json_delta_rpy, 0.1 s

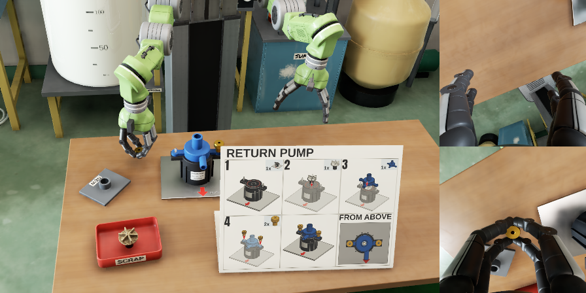R 477 -378 908, 1 0 -100, 55 84 0, 0, tips 19 -5 146, 18 7 146, -18 5 146, -18 -6 146. L 521 101 986, 2 -11 -99, -57 -82 8, 126, tips 18 74 147, 18 -74 147, -18 -74 147, -18 74 147. Base. Camera 1516 -556 1833, -70 29 -65, 33 94 5

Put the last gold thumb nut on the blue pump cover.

{"right": {"position": {"x": -0.2, "y": 0.1, "z": 0.6}}}
